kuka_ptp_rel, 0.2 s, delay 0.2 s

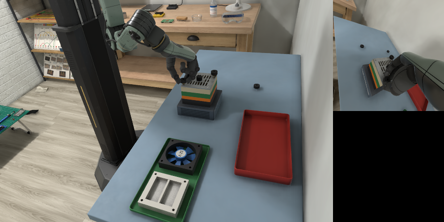R joints 34 4 114 38 -107 -66, 471 -111 160, 0 0 -100, 68 73 0, 15, tips 19 39 148, 31 74 150, 8 74 150, -14 52 68. Torso joints 770. Camera 876 -818 623, -46 66 -60, 86 50 -12

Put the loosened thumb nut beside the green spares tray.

PTP_REL {A1 0.00, A2 0.51, A3 1.18, A4 0.34, A5 -1.32, A6 1.10}
GRIP(0.4)
SET_thumb({thumb_x 0.0, thumb_y -1.1, thumb_z 1.1})
SET_index({index_x 0.4, index_y 1.1, index_z 0.2})
SET_middle({middle_x 0.1, middle_y 1.0, middle_z 0.9})
